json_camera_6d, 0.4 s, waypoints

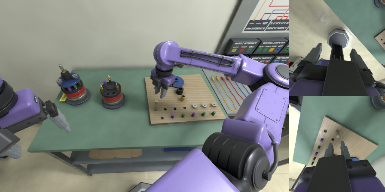R 75 -14 599, -1 66 75, -68 -56 48, 26. L -239 98 293, 0 66 75, 82 -43 37, 94. Base. Head -34 49. Camera 591, 0 -66 -75
{"right": {"position": [0.075, -0.014, 0.599], "rotation": [-0.735, 0.505, -0.453, -0.678, -0.560, 0.476], "gripper": 0.026}, "left": {"position": [-0.239, 0.098, 0.293], "rotation": [-0.566, -0.618, 0.546, 0.825, -0.425, 0.373], "gripper": 0.094}, "base": [0.000, 0.000, 0.000], "head": [-0.600, 0.848]}

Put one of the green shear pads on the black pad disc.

{"right": {"position": [0.205, 0.071, 0.621], "rotation": [-0.780, 0.469, -0.415, -0.626, -0.583, 0.518], "gripper": 0.026}, "left": {"position": [-0.239, 0.098, 0.294], "rotation": [-0.566, -0.619, 0.545, 0.825, -0.425, 0.374], "gripper": 0.094}, "base": [0.000, 0.000, 0.000], "head": [-0.600, 0.848]}
